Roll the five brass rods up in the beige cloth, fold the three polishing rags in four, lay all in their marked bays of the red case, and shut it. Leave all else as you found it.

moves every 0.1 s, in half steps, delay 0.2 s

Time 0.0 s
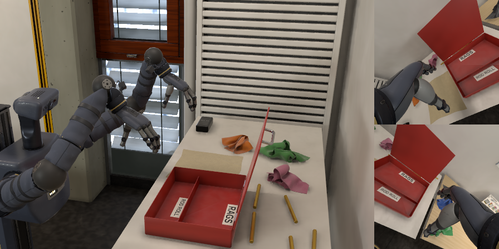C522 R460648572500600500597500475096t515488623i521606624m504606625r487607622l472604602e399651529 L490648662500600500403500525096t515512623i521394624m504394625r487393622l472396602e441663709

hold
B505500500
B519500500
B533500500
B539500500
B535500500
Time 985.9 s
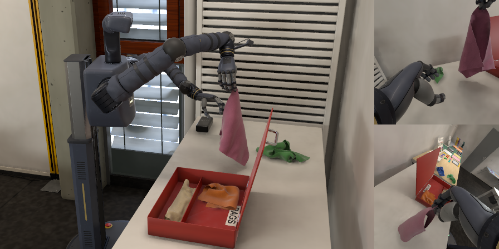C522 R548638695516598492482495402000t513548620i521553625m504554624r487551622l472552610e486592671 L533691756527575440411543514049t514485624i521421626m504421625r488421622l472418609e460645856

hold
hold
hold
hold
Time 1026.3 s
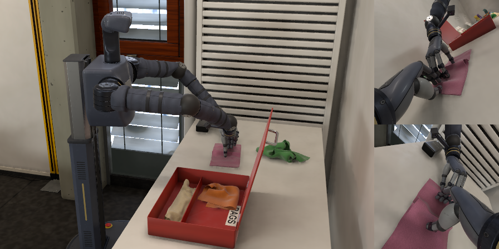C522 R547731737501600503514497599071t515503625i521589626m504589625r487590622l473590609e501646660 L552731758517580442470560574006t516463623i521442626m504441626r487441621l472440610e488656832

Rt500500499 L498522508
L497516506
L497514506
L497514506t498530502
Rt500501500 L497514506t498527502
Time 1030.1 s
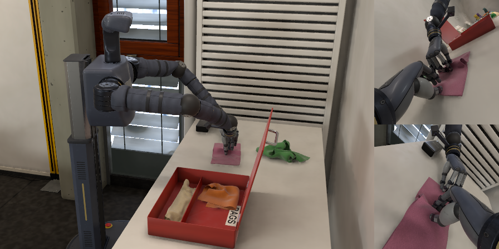C522 R548731736501600503514497599010t514527625i521552626m504553626r488551622l472590609e501645660 L552730759517581443470559575008t515465625i521442626m504441626r487441621l472440610e488655833

Rt502520494i499492497m501494497l500499500
Rt503528491i498488495m501494497
Rt503527491
Rl500498501
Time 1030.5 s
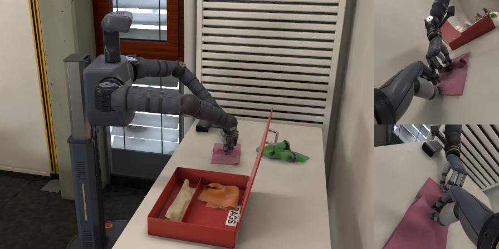C522 R548731736501600503514497599002t515530625i521547624m504548625r488547622l472590609e501645660 L552730759517581443470559575008t515464624i521442626m504441626r487441621l472440610e488655833

Ri494491496m501493497
Lt499508502
Ri495490495l500501500
Ri498488494
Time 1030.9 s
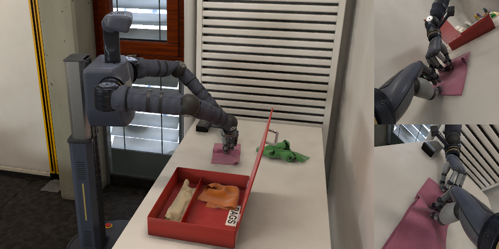C522 R548731736501600503514496599001t516531625i524546624m504549625r488547622l472588609e501645660 L552730759517581443470559575008t515464624i521442626m504441626r487441621l472440610e488655833

hold
hold
hold
hold
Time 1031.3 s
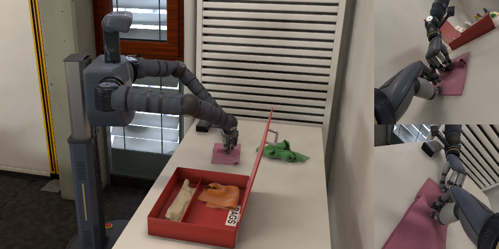C522 R548731736501600503514496599001t515532625i523547625m505549626r488547622l472588610e501645660 L552730759516581443470559575008t515464624i521442626m504441626r487441621l472440610e488655833

hold
L500496500t499511502i500497500m500498500r500497500l500497500
L500482500t499516502i500494500m500494500r500494500l500493500
L501468502501498502500t500514501
L500456504500498504500t500507500
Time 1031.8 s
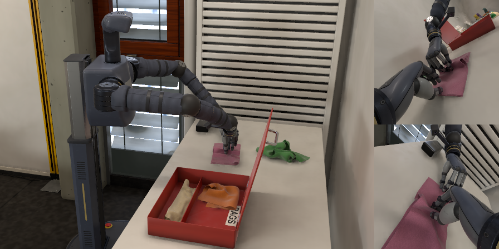C522 R548731736501600503514496599001t516532625i524547625m505549626r488547622l472588610e501645660 L551729758516581443470559575013t514469625i521441626m504440625r487440621l472438610e488654834

Ri496488495 L496452509500498504500t501496499
L491456517500496504500t501492499
L485460527500494507500e470478533
Ri502487494 L480462534500494507500
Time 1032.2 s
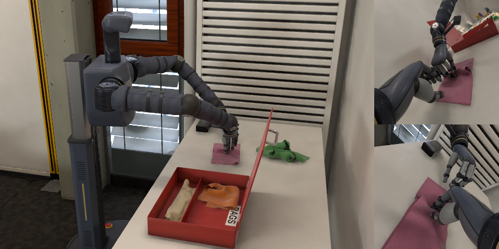C522 R548731736501600503514497599001t515532625i519548625m505549626r488547622l472588610e501645660 L551720760515582444467557575026t515477626i521436626m504435626r487436621l472433610e486648837

L475464542500494507500
L473468545500496507500e456482536
L477478541500496504500e457496529
L484486532499498503500e469496522
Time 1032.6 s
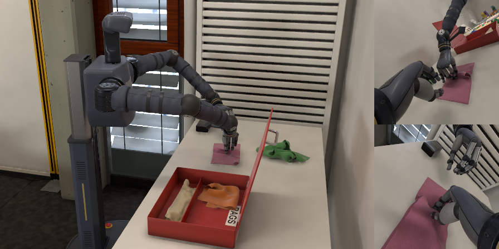C522 R548731736501600503514496599001t515532625i519548625m505548626r488547622l472588610e501645659 L546711768514582445460556573021t515472625i521436626m504435626r487436621l472433610e478642845

L491494517e481498511
hold
L502502499501500502500
hold
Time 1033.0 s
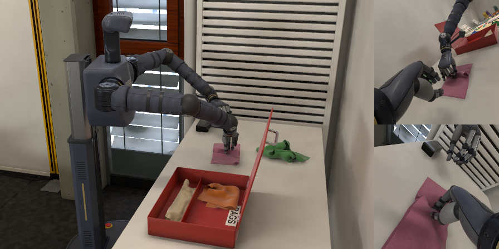C522 R548731736501600503514497599001t515532625i519548625m505548626r488547622l472588610e501645659 L542709774513582445458555572021t515472625i521436626m504435626r487436621l472433610e471641850

hold
R499502498
R499496498
R500488500
R498482501
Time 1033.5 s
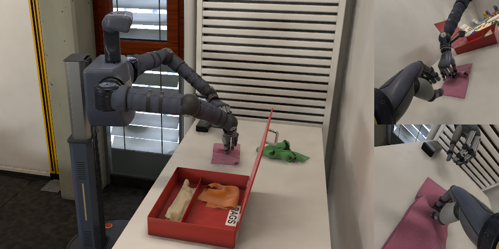C522 R548731736501600503514497599001t515532625i519548625m505548626r488547622l472588610e501645659 L543709774513583445458555572021t515472625i521436626m504435626r487436621l472433610e471641850

R498480501
R500478500
R500478500
R500480500
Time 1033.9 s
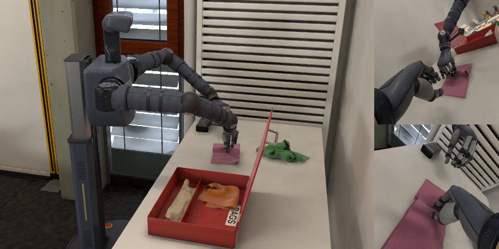C522 R548728736501600503514497599001t515532625i519548625m505548626r488547622l472588610e501642659 L543709774513583445458555572021t515472625i521436626m504435626r487436621l472433610e471641850

R502478499498500501500
R499478498
R498480501
R500480500
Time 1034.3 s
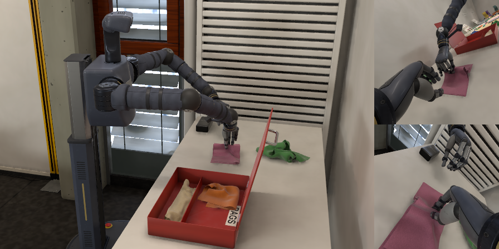C522 R548723736501600503514497599001t515532625i519548625m505548626r488547622l472588610e501639658 L543709774513583445458555572021t515472625i521436626m504435626r487436621l472433610e471641850

R500484500
R500488500
R500494500
hold
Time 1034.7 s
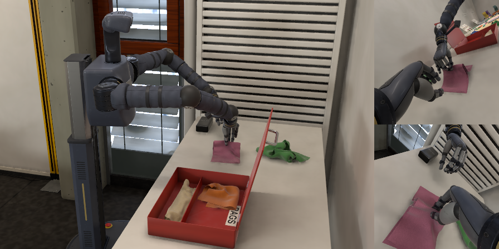C522 R548719736500600503514497599001t515532625i519548625m505548626r488547622l472588610e500636658 L543709774513583445458555572021t515472625i521436626m504435626r487436621l472433610e471641850

hold
hold
Re500514491
Re499530482
Re498534480
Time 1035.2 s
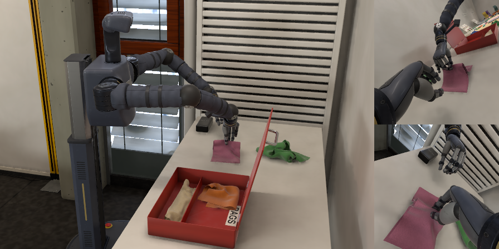C522 R548718736500600503514497599001t515532625i519548625m505548626r488547622l472588610e500635658 L543709774513583445458555572021t515472625i521436626m504435626r487436621l472433610e471641850

Re496540481 Le498502501
Re494544481
R500498500e492546482
Re493550488
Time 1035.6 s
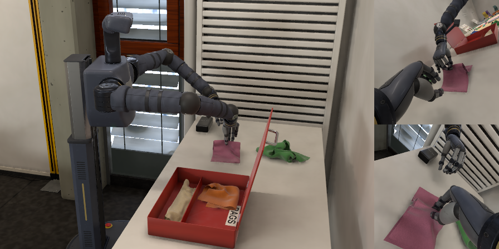C522 R548718736500600503514497599001t515532625i519548625m505548626r488547622l472588610e500643654 L543709774513583445458555572021t515472625i521436626m504435626r487436621l472433610e471641850

Re492552491
Re489552493 L500498500
Re490550499
Re488552502
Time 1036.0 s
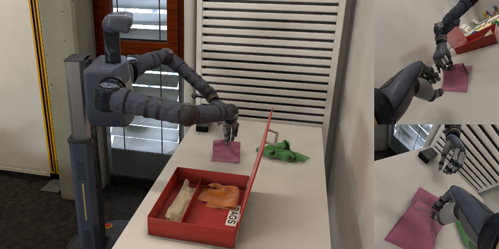C522 R548718736500600503514497599001t515532625i519548625m505548626r488547622l472588610e498653651 L543709774513583445458555572021t515472625i521436626m504435626r487436621l472433610e471641850

Re485556506
Re483556510
Re483554514
Re483552519
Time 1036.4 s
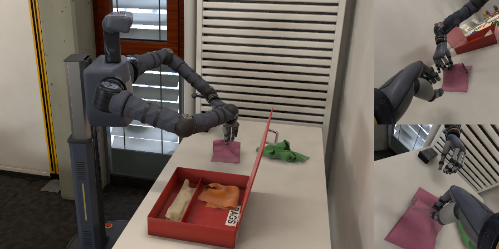C522 R548718736500600503514497599001t515532625i519548625m505548626r488547622l472588609e495665651 L543709774513583445458555572021t515472625i521436626m504435626r487436621l472433610e471641850

R500494500e487538517
R500486500e497508506
R499474498e504488495
R499462498e508480493
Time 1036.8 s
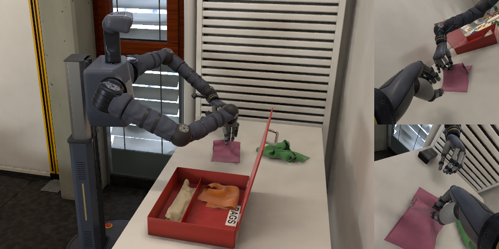C522 R548718736500600503514497599001t515532625i519548625m505549626r488547622l472588609e492676655 L543709774513583445458555572021t515472625i521436626m504435626r487436621l472433610e471641850

R498458501e509478495
R500456500
R500460500
R500462500
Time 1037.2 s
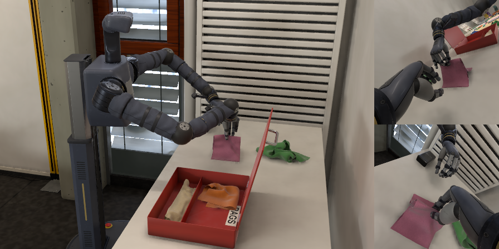C522 R548710736500600503514497599001t515532625i519548625m505548626r488547622l472588609e493672654 L543709774513583445458555572021t515472625i521436626m504435626r487436621l472433610e471641850

R498466501
R500468500501502502500
R500472500501506502500
R499476498501516502500
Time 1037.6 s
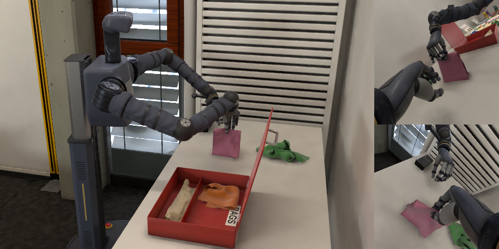C522 R548702736500600503514497599001t515532625i519548625m505548626r488547622l472588609e495668653 L543709774513583445458555572021t515472625i521436626m504435626r487436621l472433610e471641850

R500478496501522502500
R500478491503524501500e496504484
R499480489503526501500e493510483
R499480489501526502500
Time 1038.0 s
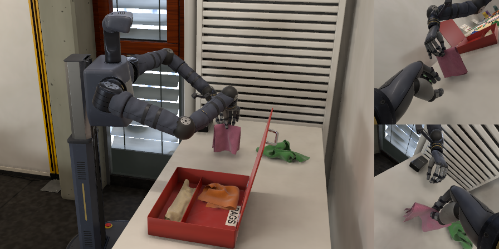C522 R548697736499600504525497597001t514532625i519547624m505549626r488547622l472588609e495666651 L543709774513583445458555572021t515472625i521436626m504435626r487436621l472433610e471641850

R498480488501524502500e493518495
R498480488500522500500e480566530
R498482485500522500500e468598565
R498484480501524502500e465590575
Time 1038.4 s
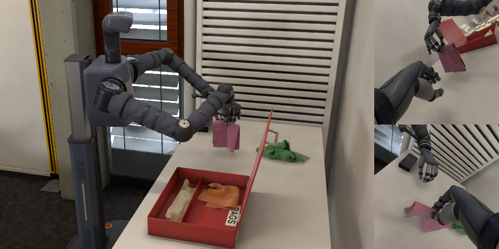C522 R547692733499600505543496590001t514532625i519547624m505549626r488547622l472588609e493669648 L543709774513583445458555572021t515472625i521436626m504435626r487436621l472433610e471641850

R498488476501526502500e467568572
R497488474501526502500e469550566
R497490474499524503500e473538562
R495490475499524503500e476530555
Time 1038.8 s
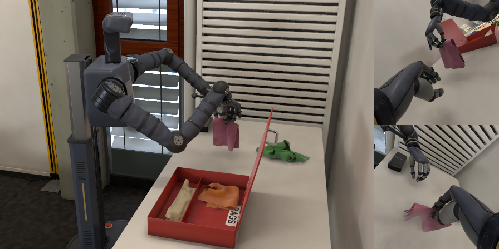C522 R547688729500600507559494581001t514532625i519547624m505549626r488547622l472588609e486687663 L543709774513583445458555572021t515472625i521436626m504435626r487436621l472433610e471641850

R495492475501524502500e478524550
R497494474500524500500e477520545
R497496474498522501500e481514539
R497498479499516503500e486508529
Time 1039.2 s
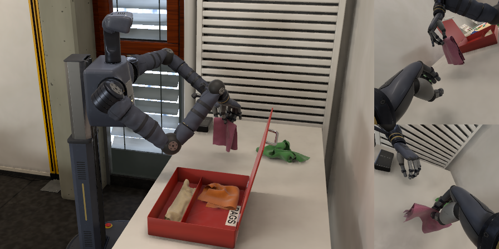C522 R546686723499600509573494568001t513532625i519547624m505549626r488547622l472588609e481694675 L543709774513583445458555572021t515472625i521436626m504435626r487436621l472433610e471641850

R498498488500510500500e492506518
R500500496
hold
R500500500498500501500
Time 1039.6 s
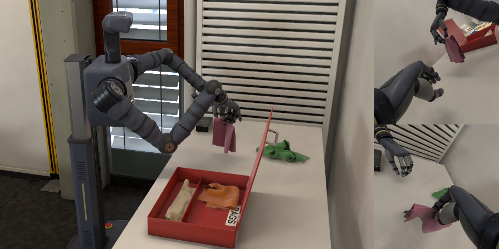C522 R546686719500600509582495558001t513532625i519547624m505549626r488547622l472588609e477697681 L543709774513583445458555572021t515472625i521436626m504435626r487436621l472433610e471641850

hold
hold
hold
hold
